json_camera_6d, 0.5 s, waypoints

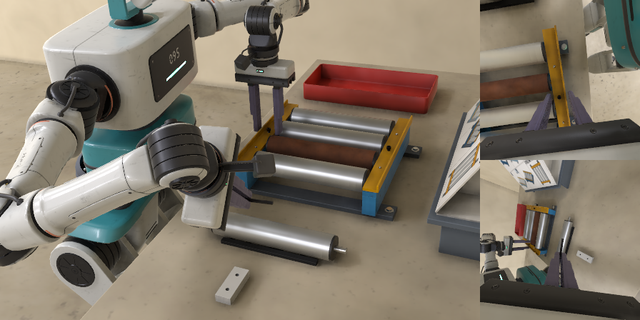R 2 58 922, 28 25 93, -16 96 -21, 5. L 66 -78 1428, 8 85 51, -90 -16 41, 42. Base. Camera 755, -8 -86 -51
{"right": {"position": [0.002, 0.058, 0.922], "rotation": [0.946, 0.095, -0.309, -0.164, 0.965, -0.206], "gripper": 0.005}, "left": {"position": [0.066, -0.078, 1.428], "rotation": [-0.430, 0.493, -0.756, -0.900, -0.163, 0.405], "gripper": 0.042}, "base": [0.000, 0.000, 0.000]}

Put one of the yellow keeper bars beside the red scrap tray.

{"right": {"position": [0.001, 0.060, 0.919], "rotation": [0.947, 0.096, -0.308, -0.166, 0.963, -0.210], "gripper": 0.000}, "left": {"position": [0.067, -0.073, 1.430], "rotation": [-0.429, 0.493, -0.757, -0.900, -0.163, 0.405], "gripper": 0.002}, "base": [0.000, 0.000, 0.000]}
